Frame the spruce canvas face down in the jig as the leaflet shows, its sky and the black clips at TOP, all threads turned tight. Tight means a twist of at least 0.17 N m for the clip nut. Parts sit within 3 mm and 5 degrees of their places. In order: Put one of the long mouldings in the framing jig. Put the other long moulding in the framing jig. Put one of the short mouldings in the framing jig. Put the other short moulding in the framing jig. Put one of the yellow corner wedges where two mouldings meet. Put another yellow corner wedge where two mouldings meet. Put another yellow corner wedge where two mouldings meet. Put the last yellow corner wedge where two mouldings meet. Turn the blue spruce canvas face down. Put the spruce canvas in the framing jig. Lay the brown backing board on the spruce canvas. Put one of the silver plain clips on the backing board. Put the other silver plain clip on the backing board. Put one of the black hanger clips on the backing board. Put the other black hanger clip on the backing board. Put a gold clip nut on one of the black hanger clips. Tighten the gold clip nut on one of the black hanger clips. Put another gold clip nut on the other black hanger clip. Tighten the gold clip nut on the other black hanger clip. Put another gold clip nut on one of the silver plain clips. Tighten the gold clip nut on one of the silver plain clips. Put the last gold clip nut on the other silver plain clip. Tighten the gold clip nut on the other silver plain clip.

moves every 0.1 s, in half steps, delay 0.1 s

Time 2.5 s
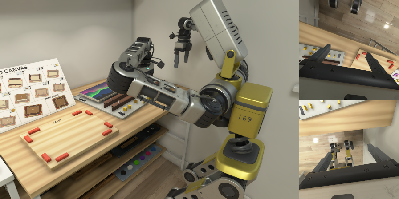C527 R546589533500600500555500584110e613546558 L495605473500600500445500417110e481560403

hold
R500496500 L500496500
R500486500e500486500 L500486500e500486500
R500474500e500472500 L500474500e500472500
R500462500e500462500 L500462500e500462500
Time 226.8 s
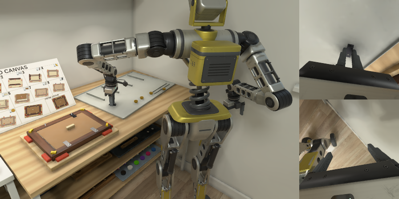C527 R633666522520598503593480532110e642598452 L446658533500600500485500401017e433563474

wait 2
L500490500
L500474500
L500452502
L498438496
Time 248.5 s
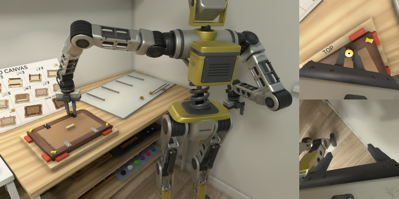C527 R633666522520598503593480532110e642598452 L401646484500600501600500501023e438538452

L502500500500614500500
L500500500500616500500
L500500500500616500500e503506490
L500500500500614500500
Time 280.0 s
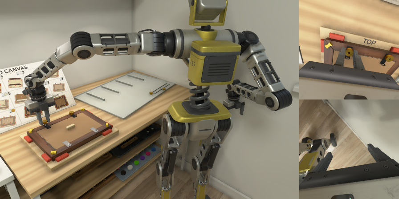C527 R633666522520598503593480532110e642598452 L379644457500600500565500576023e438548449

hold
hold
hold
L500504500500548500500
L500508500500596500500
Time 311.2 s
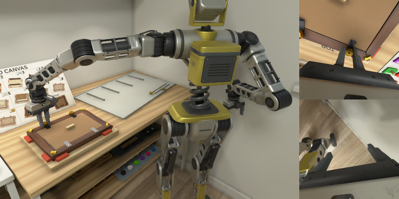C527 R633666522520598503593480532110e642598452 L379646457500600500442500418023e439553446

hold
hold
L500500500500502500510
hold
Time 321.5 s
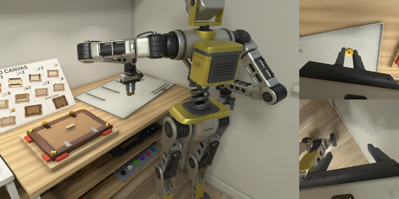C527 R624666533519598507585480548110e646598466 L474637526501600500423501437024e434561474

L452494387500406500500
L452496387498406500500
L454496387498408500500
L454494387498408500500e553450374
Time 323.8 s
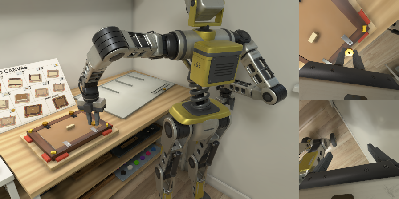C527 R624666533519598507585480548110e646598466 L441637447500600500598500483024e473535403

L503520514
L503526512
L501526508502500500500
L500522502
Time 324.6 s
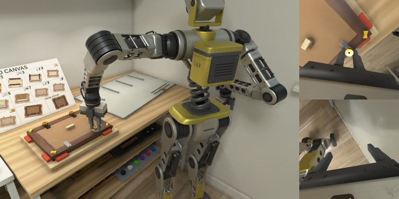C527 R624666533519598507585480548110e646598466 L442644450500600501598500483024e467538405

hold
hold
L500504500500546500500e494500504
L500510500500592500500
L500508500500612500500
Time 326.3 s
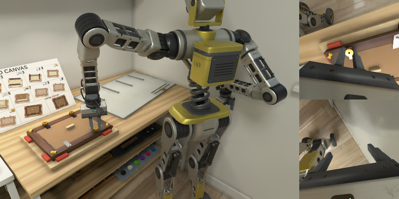C527 R624666533519598506585480548110e645598466 L442646450500600500403500476022e456528417

L500502498502614500500
L500502498500614500500e489490517
L500502498500612500500
L500502498500612500500
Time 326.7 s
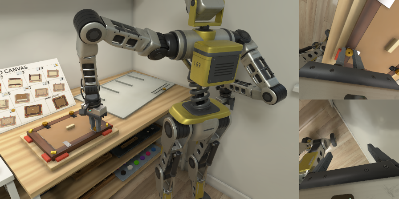C527 R624666533519598507585480548110e645598466 L442646450500600500417500556022e454526421

L500502498500614500500
L498502498500614500500e489492519
L498502498500614502500
L498502500500614502500
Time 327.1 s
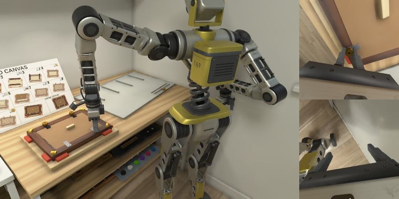C527 R624666533519598507585480548110e645598466 L442646450501600500486500599022e451524426

L498502500500614500500e488492523
L498502500500612500500
L498502500502612500500
L500502500502614500500
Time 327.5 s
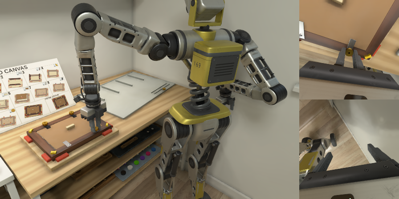C527 R624666533519598507585480548110e646598466 L442646450500600500563500577022e449522430

L500502500500606500500e488494527
L500502500500568500500
hold
hold
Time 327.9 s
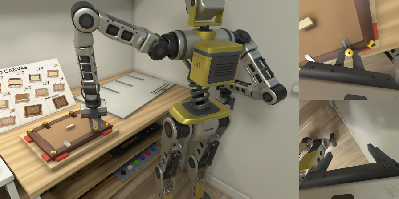C527 R624666533519598507585480548110e646598466 L442646450500600500597500526022e446520436

hold
L500502500500500500510
L500502500500500500509
hold
hold
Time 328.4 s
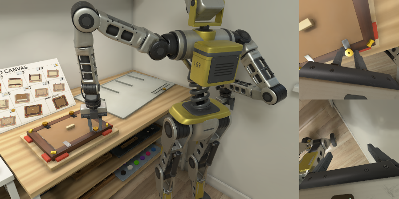C527 R624666533519598507585480548110e646598466 L442646450500600500597500525032e446520436

L500500500500474500500e500500500
L500500500500428500500
L500498500500396500500
L500498502500386500500
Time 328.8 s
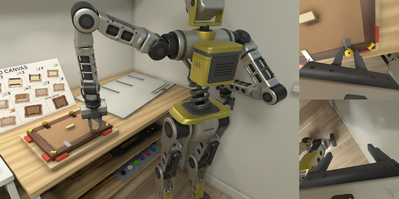C527 R624666533519598507585480548110e646598466 L442646450500600500588500548031e447521435

L500500500500386500500
L500500500500386500500e514510469
L500500500500386500500
L500500500500386500500
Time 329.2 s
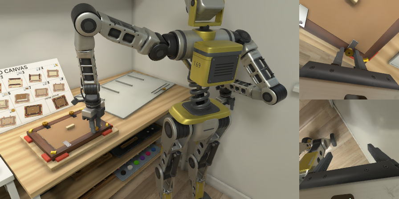C527 R624666533519598506585480548110e646598466 L442646450500600501513499599031e450523428

L500500500500386500500e512510477
L498500500500384500500
L500500500500384500500e514512475
L500500500500386498500
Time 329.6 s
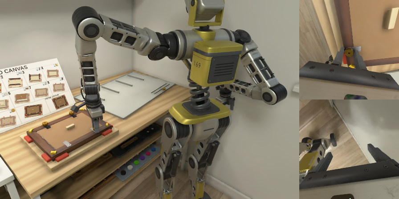C527 R624666533519598507585480548110e646598466 L442646450500600501443499582031e452524424

L500500500500386498500
L500500498498386500500e513512479
L500500500498384500500
L500500502500384500500
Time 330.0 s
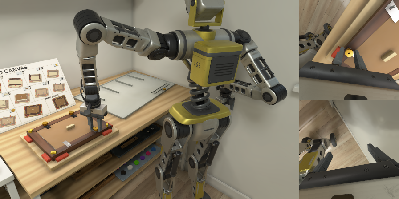C527 R624666533519598507585480548110e646598466 L442646450500600500401500512031e455527420

L500500500500386500500e513512481
L500500500500386500500
L500500500500386500500
L500500500500386500500e515514481
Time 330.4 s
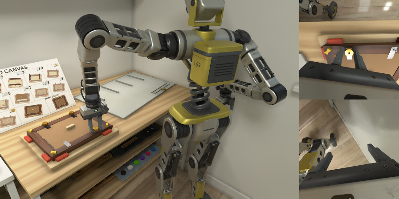C527 R624666533519598507585480548110e646598466 L442646450500600500426500433031e457529416

L500500500500384500500
L500498500500384500500
L500498500500386500500e517518481
L500500500500386500500
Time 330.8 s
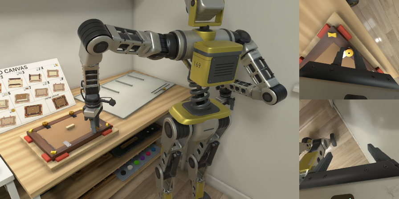C527 R624666533519598507585480548110e646598466 L442646450500600500501500400031e460532412

L500500500500386500500
L500500500500384500500e517516481
L500500500500410500469
L500500500500456500500
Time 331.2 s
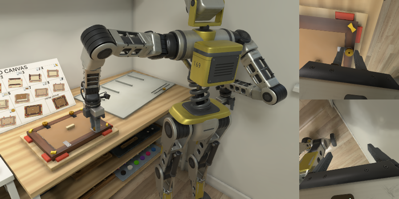C527 R624666533519598506585480548110e646598466 L442646450500600500575500434031e464536408

L500500500500488500500
hold
L500500500500526500500
L500500500500572500500e491492511
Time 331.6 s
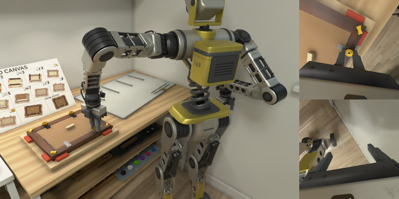C527 R624666533519598507585480548110e645598467 L442646450500600500586500449023e464536408

L500500500500604500500
L500500500500614500500
L500500500500616500500e485484517
L500500500500616500500
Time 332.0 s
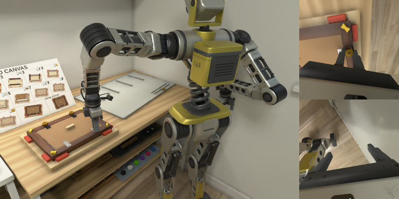C527 R624666533519598507585480548110e646598466 L442646450500600500539500408023e462534411

L500500500500616500500
L500502500500616500500e485486517
L500502500500616500500
L500502500500616500500e487488517
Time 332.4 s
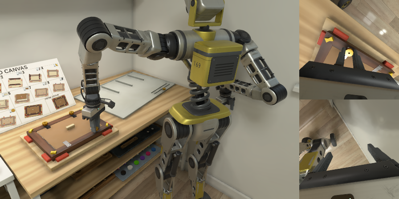C527 R624666533519598506585480548110e646598466 L442646450500600500447500415023e458530415

L500502500500616500500
L500502500500614500500e489490515
L500502500500614500500
L500502500500616500500
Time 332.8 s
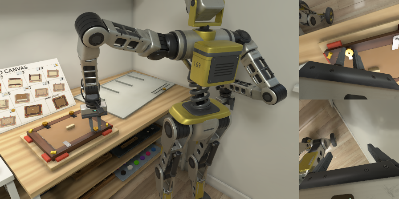C527 R624666533519598507585480548110e646598466 L442646450500600500404500474023e456528418

L500502500500616500500e487490519
L500502500500616500500
L500502500500616500500e489492519
L500502500500616500500
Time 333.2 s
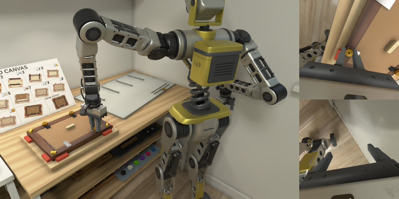C527 R624666533519598507585480548110e645598467 L442646450500600500417500555023e453525422

L500502500500616500500e489492519
L500502500500616500500
L500502500500616500500
L500502500500616500500e488492525
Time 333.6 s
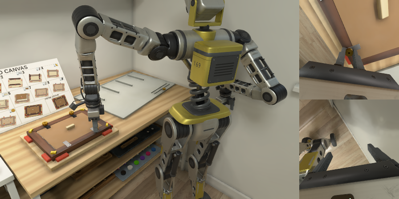C527 R624666533519598507585480548110e646598466 L442646450500600500487500599023e451523427

L500502500500616500500
L500502500500616500500
L500502500500616500500e486494529
L500502500500616500500
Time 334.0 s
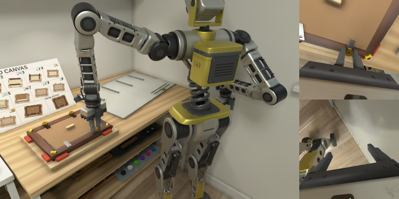C527 R624666533519598507585480548110e646599466 L442646450500600500566500575023e448521433

L500502500500590500500
L500502500500544500500
hold
hold
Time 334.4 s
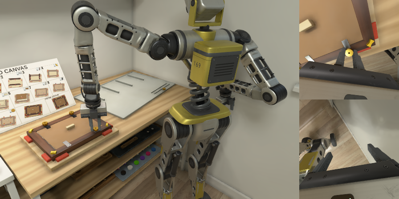C527 R624666533519598506585480548110e646598466 L442646450500600500597500523023e446520438

L500502500500500500510
L500502500500500500509
L498500500500492500500
L500500500500452500500
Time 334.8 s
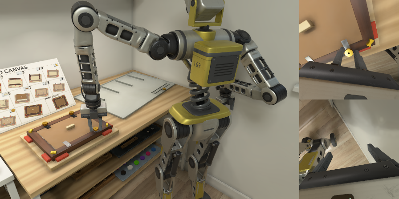C527 R624666533519598507585480548110e646598466 L442646450500600500598500522032e446520438

L500500498500410500500
L500500500500390500500
L500500500500386500500
L500500500500386500500
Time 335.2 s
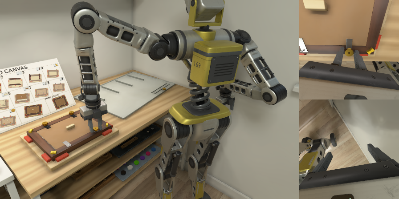C527 R624666533519598507585480548110e646598466 L442646450500600500572500569032e447521434

L500500500498386500500
L500500500498388500500e514510469
L500500500500388500500
L500500498500386500500
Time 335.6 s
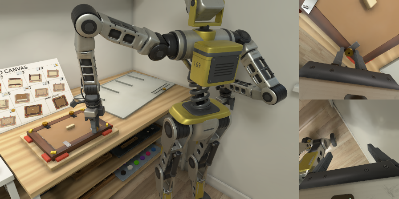C527 R624666533519598506585480548110e646598466 L442646450500600500487500599032e451523427

L500500498500386500500
L500500500500386500500e514510475
L500500500500386500500
L500500500500386500500
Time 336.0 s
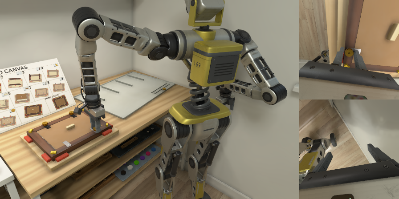C527 R624666533519598507585480548110e646598466 L442646450500600500424500564032e453525423

L500500500500386500500
L500500500500386500500e513512479
L500500500500388498500
L500500500500388500500e513514481
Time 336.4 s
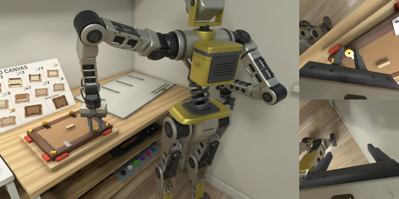C527 R624666533519598507585480548110e646598466 L442646450500600500403500476032e456528418

L500500500500386500500
L500500500500386500500e513514483
L500500500500386500500
L500500500500386500500e515516481
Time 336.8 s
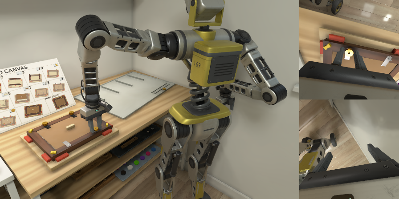C527 R624666533519598507585480548110e646598466 L442646450500600500444500417032e458530415

L500500500500386500500
L500500500500386500500e515518481
L500500500500386500500
L500500500500386500500
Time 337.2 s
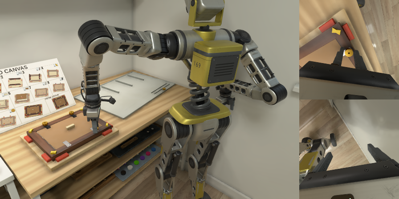C527 R624666533519598506585480548110e646598466 L442646450500600500524500403032e461533411

L500500500500386500500e517518483
L498500500500388500500
L500500500500388500500e519520481
L500500500500386500500e523526478
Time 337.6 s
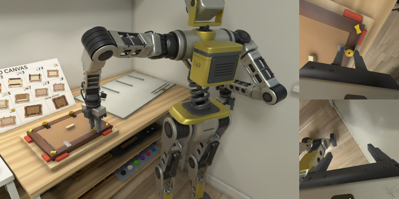C527 R624666533519598507585480548110e646599466 L442646450500600500588500453032e464537408

L500500500500394500469e525530478
L500500500500432500500
hold
hold
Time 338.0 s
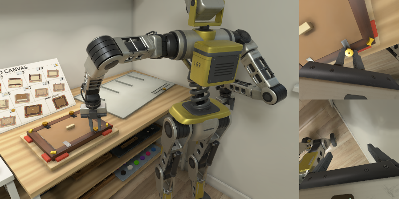C527 R624666533519598507585480548110e646598466 L442646450500600500598500521023e468542404

L500500500500508500500
L500500500500548500500
L500500500500590500500e487484511
L500500500500612500500
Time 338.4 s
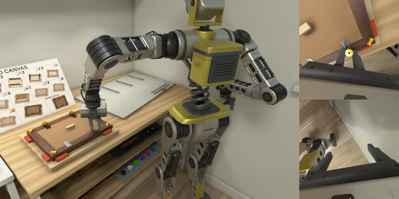C527 R624666533519598507585480548110e646598466 L442646450500600500600500509022e467541405

L500500500500616500500
L500500500500616500500e485482515
L500500500500616500500
L500500500500616500500
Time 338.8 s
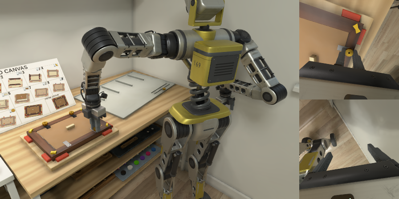C527 R624666533519598507585480548110e646598466 L442646450500600500566500425022e463536409

L500500500500616500500e483480517
L500500500500616500500
L502500500500616500500e487488517
L502500500500616500500
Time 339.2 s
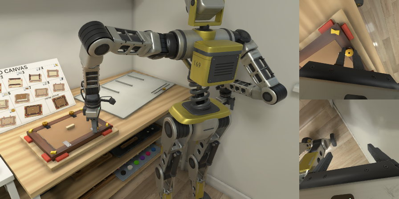C527 R624666533519598507585480548110e645598467 L442646450500600500497500400022e460533412

L502500500500614500500
L500500500500614498500e487488515
L500500500500616498500
L500500500500616500500
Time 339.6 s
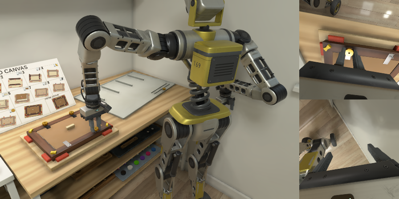C527 R624666533519598506585480548110e646598466 L442646450500600500423500436022e457530416

L500500500500616500500
L500500500500616500500e489490517
L500502498500616500500
L500502498500616500500
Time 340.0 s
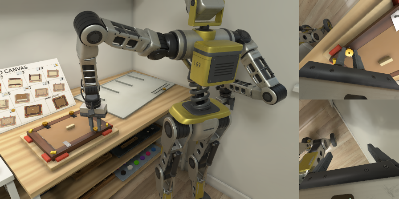C527 R624666533519598507585480548110e646598466 L442646450500600500401500516022e455527420

L500502498500616500500e489490519
L500502500500616500500
L500502500500616500500
L500502500500616500500e487492521
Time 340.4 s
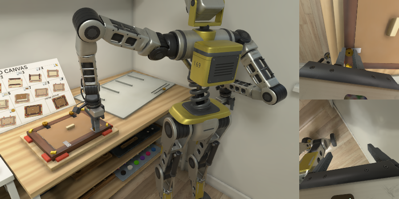C527 R624666533519598507585480548110e646598466 L442646450500600500456500590022e451524425

L500502500500616500500
L500502500500616500500
L500502500500616500500e488492525
L500502500500616500500
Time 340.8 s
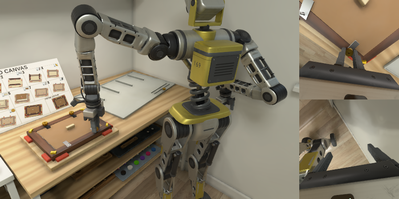C527 R624666533519598507585480548110e645598466 L442646450500600500529500596022e449522429

L500502500500616500500
L500502500500616500500e486494531
L500502500500608500500
L500502502500568500500
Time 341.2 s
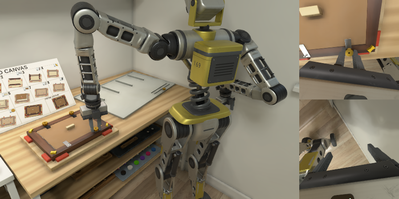C527 R624666533519598507585480548110e646598466 L442646450500600500591500541022e447521436

L500502502500526500500
hold
hold
L500502500500498500510
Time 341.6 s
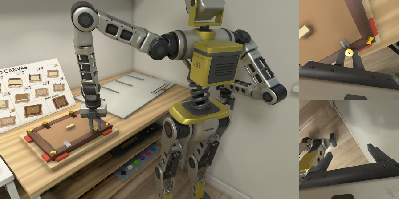C527 R624666533519598507585480548110e646598466 L442646450500600500599500511022e445520439

L500502500500498500509
hold
hold
L500498500500474500500
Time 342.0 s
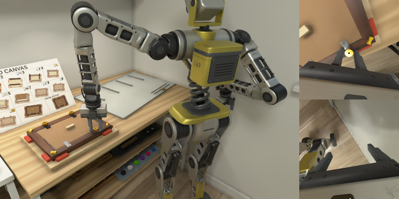C527 R624666533519598507585480548110e646598466 L442647450500600500599500512031e445520439

L500498500500430500500e502500496
L500500500500398500500
L500500500500388500500
L500500502500386500500
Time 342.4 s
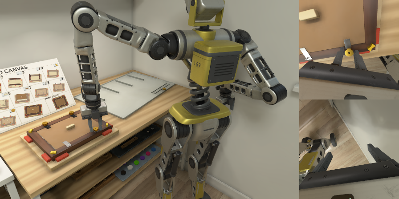C527 R624666533519598507585480548110e646598466 L442646450500600500585500553031e446520437

L500500500500386500500e516510465
L500500500500388500500
L498500500500388500500
L500500500500386500500
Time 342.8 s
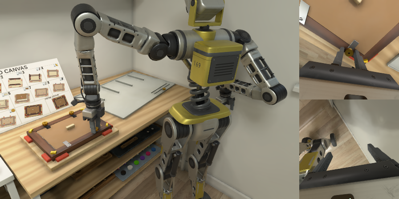C527 R624666533519598507585480548110e646598466 L442646450500600500518500598031e449522430

L500500500500386500500e514510473
L500500500500386500500
L500500500500386500500
L500500500500388500500e512510477
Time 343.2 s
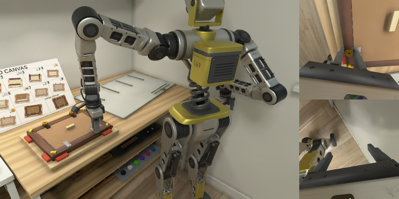C527 R624666533519598507585480548110e646598466 L442646450500600501439500579031e452524425

L500498500500388500500
L500498500500386498500
L500500500500386498500e511512483
L500502500500386500500
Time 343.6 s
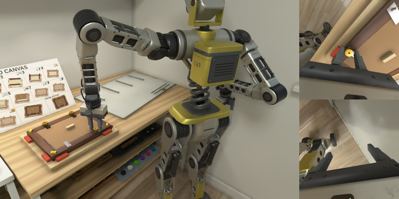C527 R624666533519598507585480548110e646598466 L442646450500600500400500497031e455527420

L500500500500386500500e515514479
L500500500500386500500
L500500500500386500500
L500500500500386500500e513514481
